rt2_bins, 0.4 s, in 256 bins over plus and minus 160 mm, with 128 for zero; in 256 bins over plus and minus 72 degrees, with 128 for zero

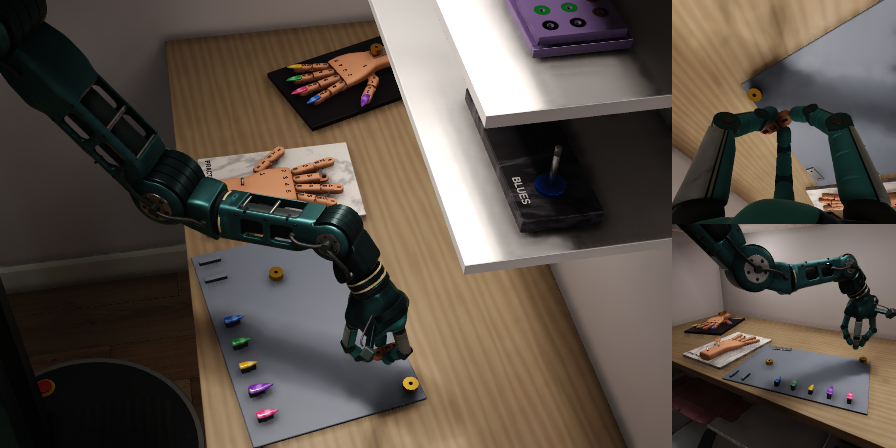R 569 -285 93, 6 2 -100, -65 76 -2, 19, tips 0 -17 152, 15 8 152, -16 9 152. Base. Camera 336 -1238 1389, 12 69 -72, 99 -16 0

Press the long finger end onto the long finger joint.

0 130 186 135 127 132 76 248 128 128 128 128 128 128 128 128 128 128 128 128
